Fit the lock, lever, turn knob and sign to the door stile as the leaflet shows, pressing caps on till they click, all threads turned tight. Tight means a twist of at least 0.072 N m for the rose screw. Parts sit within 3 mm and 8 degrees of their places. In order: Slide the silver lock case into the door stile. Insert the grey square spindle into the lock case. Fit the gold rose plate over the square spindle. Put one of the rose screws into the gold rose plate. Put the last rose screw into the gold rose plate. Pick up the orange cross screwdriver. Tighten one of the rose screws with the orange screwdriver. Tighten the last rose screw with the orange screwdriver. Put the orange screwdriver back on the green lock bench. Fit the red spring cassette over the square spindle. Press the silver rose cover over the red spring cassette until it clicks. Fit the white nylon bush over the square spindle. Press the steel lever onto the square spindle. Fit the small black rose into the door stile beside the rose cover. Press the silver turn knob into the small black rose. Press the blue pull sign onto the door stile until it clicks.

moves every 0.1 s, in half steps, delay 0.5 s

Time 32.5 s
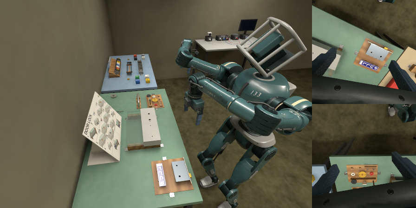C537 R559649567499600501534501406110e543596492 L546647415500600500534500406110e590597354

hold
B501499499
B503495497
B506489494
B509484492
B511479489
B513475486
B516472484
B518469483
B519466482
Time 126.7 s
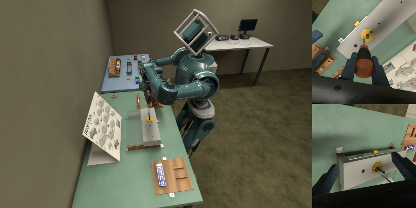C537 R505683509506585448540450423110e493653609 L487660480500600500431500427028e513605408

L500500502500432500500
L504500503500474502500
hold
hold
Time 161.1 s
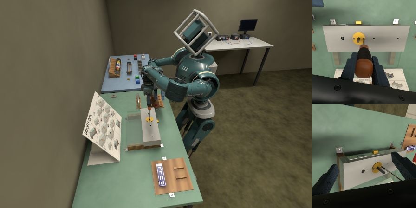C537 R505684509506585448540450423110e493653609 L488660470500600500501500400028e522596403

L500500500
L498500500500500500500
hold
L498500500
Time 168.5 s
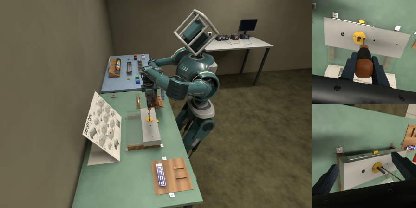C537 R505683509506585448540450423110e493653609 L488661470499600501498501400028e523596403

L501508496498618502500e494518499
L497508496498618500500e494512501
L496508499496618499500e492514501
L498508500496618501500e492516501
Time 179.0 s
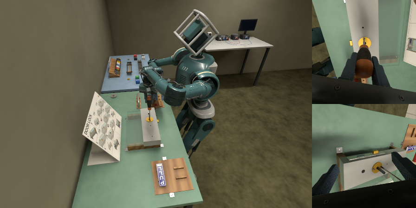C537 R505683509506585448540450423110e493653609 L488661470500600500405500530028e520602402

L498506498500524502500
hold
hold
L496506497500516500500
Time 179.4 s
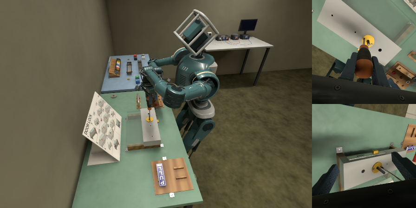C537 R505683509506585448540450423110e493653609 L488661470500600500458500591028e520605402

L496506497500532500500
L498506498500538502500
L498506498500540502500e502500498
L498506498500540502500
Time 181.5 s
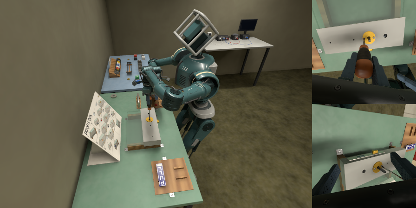C537 R505682509510584447533447422101e494653611 L488661470501600500521500598028e518608402

R494474513493528459500 L510498517523412495500e523502481
R492474511493528461500 L502498518523410491500e520504483
R491472509493526461500 L498498516524412487500e520506484
R489474507493526459500 L498498518524412485500e520506484
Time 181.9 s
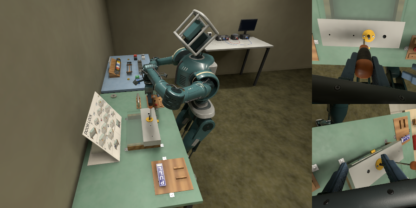C537 R504676512522576439500438422065e499653618 L490658471501600500501500600028e520605401

R488474502493528461500 L498498518525414481500e520506484
R488474500493528461500 L496496518523414477500
R484474496493526461500 L496496518524414473500
R481476491493526461500 L496498518526416469500
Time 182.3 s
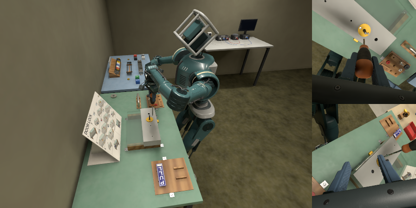C537 R503670515529565430465439429056e505652624 L493657475499599515441487580028e525605397

R478478485493528461500 L498498518526420467500e520508484
R474478480493528459500 L498498516527420463500e520504488
R471480474493526459500 L496494518526422459500e516508488
R470482468493526461500 L492494515526424455500e513510490
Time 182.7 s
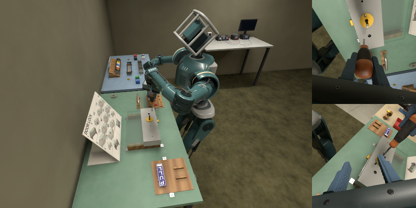C537 R500665516531553421437449441056e509651628 L492657478497595530406487532028e529607394

R470484468493526465500 L496498514528426453500e520506488
R473486472494522471500 L500496516527426451500
R480488481495516477500 L498496514525430447500
R485492488496512483500 L494496513523434445500
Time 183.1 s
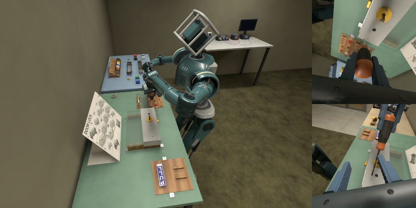C537 R495659513527538411412472462056e510652629 L492656482495588547408515463028e533608391

R493496493499506492500 L495496509518446452500
L499496506513460465500
L499498504507478481500
hold
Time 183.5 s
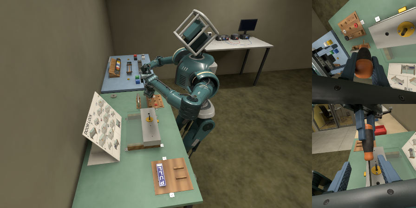C537 R489656506518527405402496480056e508654626 L491655486494579561453552429028e536610389

L500500500
hold
R500500498
R502504488
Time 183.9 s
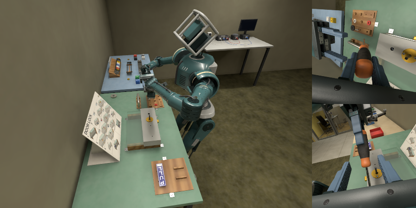C537 R487655505515525404401504486056e507654625 L490655488493572569505570428028e538611388

R503506474
R505508462500502498500
R506512454
R508512455e472502468
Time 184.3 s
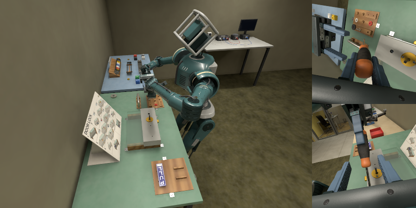C537 R487655505515525404401503485056e507654625 L490655488493572570509570429028e538611388

R507510461e475500473
R504506470e481500477
R503504480
R501502490
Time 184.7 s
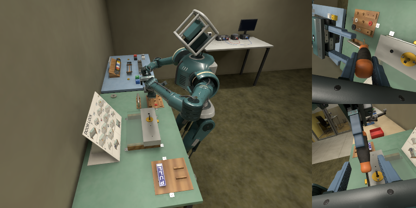C537 R487656498515525404401504486056e504655621 L490655488493572569509570429028e538611388

hold
hold
R500500502500500500460
R500500500500500500460
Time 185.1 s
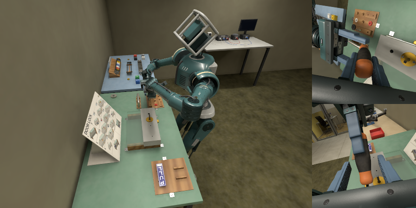C537 R489658491514525404401504486056e498656615 L490655488493572569509570429028e538611388

R500500500500500500460
R500500500500500500460
R500500500500500500463
hold
hold
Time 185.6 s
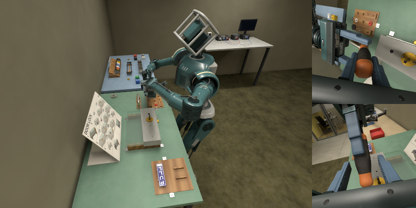C537 R489659490514525404401504486055e498656614 L490655488493572569509570429028e538611388

hold
hold
hold
L502500500500500500522
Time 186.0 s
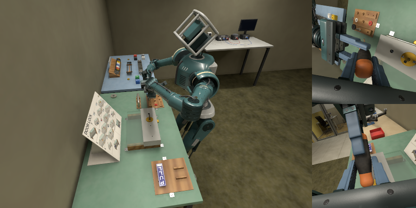C537 R489659490514525404401504486031e498656614 L490655488493572570509570429028e538611388

hold
hold
hold
hold
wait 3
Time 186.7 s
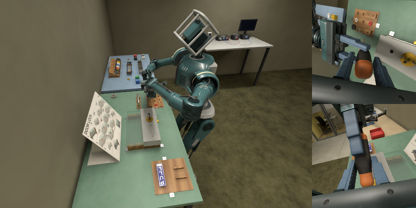C537 R489659490514525404401504486031e498656614 L490655488493572569509570429043e538611388

L502482482
L503466460500502500500
R502500500 L509462433497508504500e553500481
R498502502500502500500 L513470413491518507500e557506479
R480506512504510497500 L517498401487530510500e549522482
R459510521509522493500 L518526395482540514500e542524485
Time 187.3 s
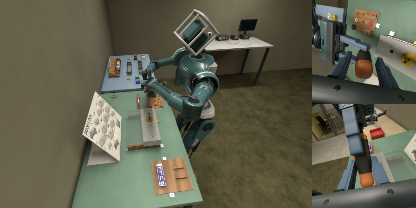C537 R489659490514525404401504486031e498656614 L490654488493572569509570429050e538611388

R438516530513532490500 L518540393480546516500
R422522538518540486500 L518542395478546517500
R415526545520544484500 L518544395478546517500
R415524547520546484500 L516544393478546517497
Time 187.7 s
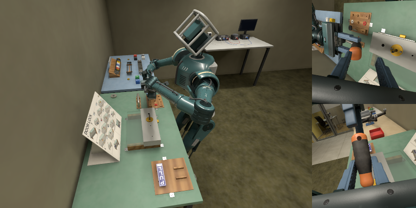C537 R488659490513525404401505488031e498656614 L492647472496574567500567426050e548612384

R415524547518546484500 L516544391478546517500
R415524547518546484500 L514544391476546517500
R417524548520546484500 L514544393476546517500
R417524550520546484500e489496491 L514544393478546515500
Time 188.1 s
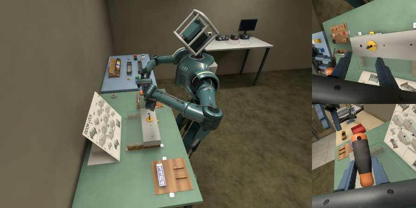C537 R474663498491535407402513514031e499649620 L496655449507583555467554422050e557617381

R417524550518546484500e484490486 L514544391478546515500
R419524550518546484500 L512542393478546517500
R419528550520546486500 L512542395478546517500
R417532548520546486500 L512544395478546517500
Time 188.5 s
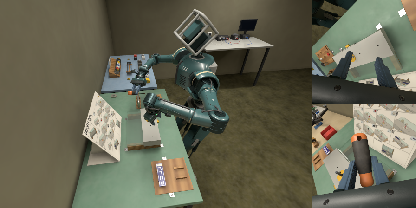C537 R455668509466551421415519549031e500646622 L500664425512592537436536432047e564621380

R414542541518542484500 L509554402480542516500
R411552533518540486500 L507566414482536514500
R413562521515534490500 L504584438487528510500
R420570510511526491500 L503594462491518507500
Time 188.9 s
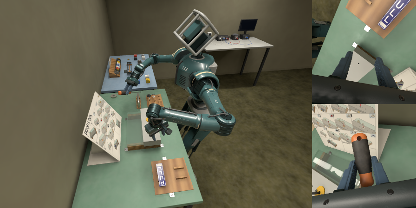C537 R437674520449565444439519577031e497645619 L503674402510598519412517455047e571624380

R426576498509520493500 L500592482
R429580489507516495500 L499582496498502502500
R434582483504512497500 L498562500
R438582482504510497500 L500542500
